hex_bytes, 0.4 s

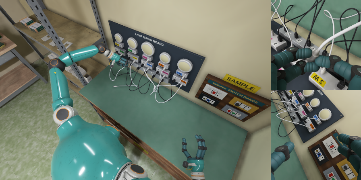R 240 765 179, 2 -7 100, 52 -85 -7, 79, tips 0 -48 146, 12 47 147, -12 48 147. L -126 777 747, 65 76 -2, -68 59 44, 0, tips 0 8 129, 12 -13 131, -12 -1 128. Base. Camera 1024, -6 83 55, 100 7 0

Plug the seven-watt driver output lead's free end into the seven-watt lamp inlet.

8008008008008008005E880080080080080080080080080062879A7FE71A70F51BFF4800800800800800800800800800800800800
